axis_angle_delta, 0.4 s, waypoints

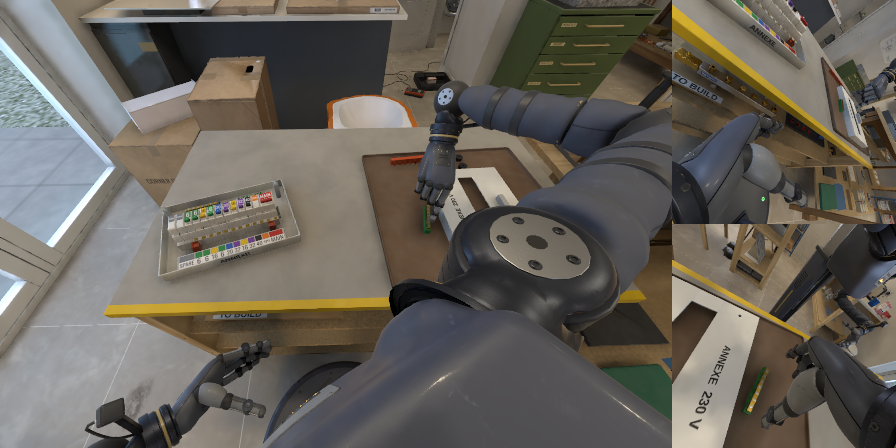R 248 -509 92, 0 0 -100, -58 82 0, 66, tips 15 -9 124, 15 100 126, 6 43 74, -10 41 66, -21 39 60. L 236 9 23, -60 -78 -18, -77 49 42, 96, tips 15 12 123, 21 -106 124, 4 -106 125, -13 -107 122, -28 -104 102. Base. Head -43 53. Camera 104 -51 544, 44 -41 -80, -68 -73 0

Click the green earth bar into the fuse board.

right position: -0.7 -0.8 -0.6; rotation: -0.30 0.44 0.85 1.1; thumb: 0.0 0.0 0.0; index: 0.0 0.3 -0.1; middle: 0.0 0.1 0.0; ring: 0.0 0.0 0.0; little: 0.1 0.0 0.0
left position: 0.0 0.0 0.0
base: 0.0 0.0 0.0
head: 0.1 0.0
